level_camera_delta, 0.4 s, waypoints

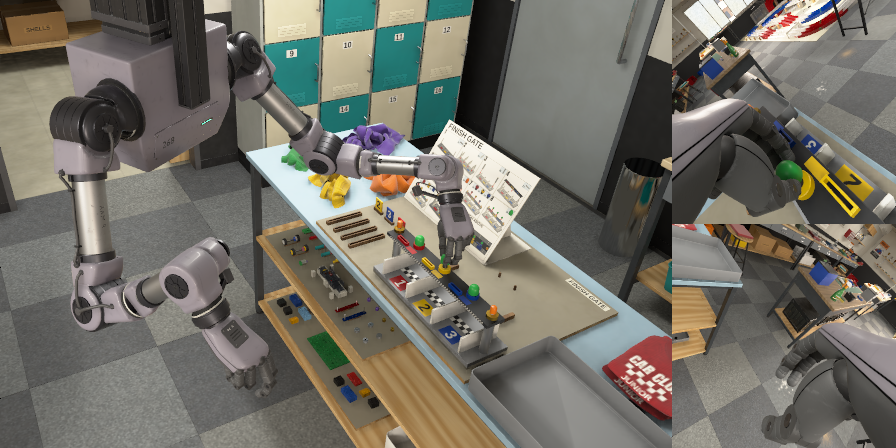R -114 879 789, 0 100 0, 86 0 -51, 43, tips 15 18 124, 23 76 125, 5 76 125, -11 40 65, -27 38 59. L 326 1014 1343, -2 100 -5, -25 4 97, 18, tips 15 -31 124, 22 -63 125, 5 -63 125, -12 -43 56, -28 -40 51. Base. Camera 1203, 2 57 82, 100 -4 0

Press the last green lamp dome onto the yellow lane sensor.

R500500500500500500499t500500500i500501500m500500500r500500500l500500500 L502506503500500499485t503474490i499515495m500513495r500500500l500500500
